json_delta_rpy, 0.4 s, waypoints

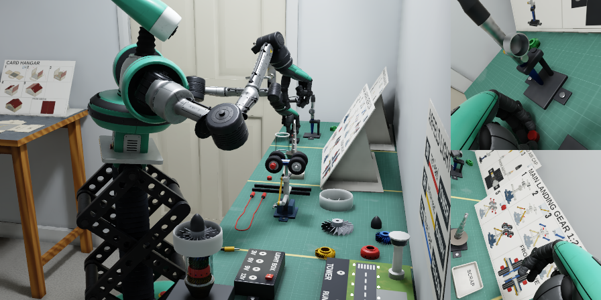R 476 -226 263, -1 0 -100, 97 26 -1, 33, tips 15 23 125, 24 71 125, 6 71 125, -10 40 66, -22 40 59. L 669 285 15, 1 -1 -100, -79 -61 0, 7, tips 15 -36 124, 24 -62 125, 6 -54 124, -10 -41 62, -21 -40 56. Base. Camera -139 -1761 617, 24 93 -29, 97 -25 -2

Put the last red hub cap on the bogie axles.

{"right": {"position": {"x": -7.4, "y": 7.1, "z": -21.2}, "rotation": {"roll": 0.0, "pitch": 0.0, "yaw": 5.3}, "thumb": {"thumb_x": -0.2, "thumb_y": -0.5, "thumb_z": -0.8}, "index": {"index_x": 0.0, "index_y": 0.1, "index_z": 0.0}, "middle": {"middle_x": 0.0, "middle_y": 0.1, "middle_z": 0.0}, "ring": {"ring_x": -0.1, "ring_y": 0.7, "ring_z": -0.8}, "little": {"little_x": 0.6, "little_y": -0.4, "little_z": -0.7}}, "left": {"position": {"x": -1.5, "y": -0.9, "z": 44.3}, "grip": 0.00, "thumb": {"thumb_x": 0.3, "thumb_y": -3.8, "thumb_z": -0.7}, "index": {"index_x": -0.9, "index_y": 4.0, "index_z": -1.0}, "middle": {"middle_x": 0.0, "middle_y": 0.8, "middle_z": -0.2}, "ring": {"ring_x": 0.1, "ring_y": -0.3, "ring_z": -1.9}, "little": {"little_x": 0.0, "little_y": -1.0, "little_z": -2.0}}}
